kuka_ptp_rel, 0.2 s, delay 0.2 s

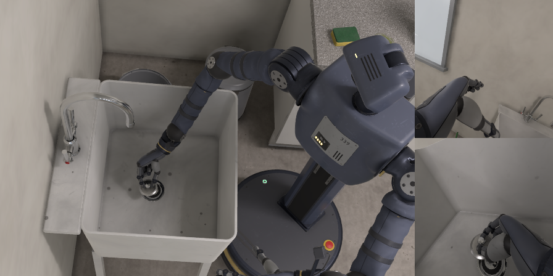R joints -1 47 -46 60 60 17 63, 427 -408 88, 45 58 -68, 73 -68 -10, 5, tips 15 34 124, 17 62 125, 6 45 62, -10 42 56, -22 41 51. L joints 46 18 -8 109 62 -78 49, 570 68 706, 2 -87 -49, -97 10 -21, 96, tips 15 12 123, 21 -106 124, 4 -106 125, -13 -107 122, -28 -104 102. Torso joints 762. Camera 983 175 2037, -39 -26 -88, -72 68 11

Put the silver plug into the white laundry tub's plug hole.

R: PTP_REL {A1 -0.42, A2 -2.72, A3 0.71, A4 -3.72, A5 -0.66, A6 3.34, A7 -1.84}
R: GRIP(0.0)
